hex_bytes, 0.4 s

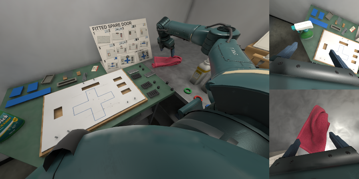R 246 333 661, 40 88 25, 54 -1 -84, 100. L -448 111 81, -29 89 36, 78 0 63, 110. Base. Head -31 49. Camera 419, 0 76 65, 100 0 0

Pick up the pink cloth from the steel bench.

7917D6A8F7527FE952174800800800800800800000800800800800800
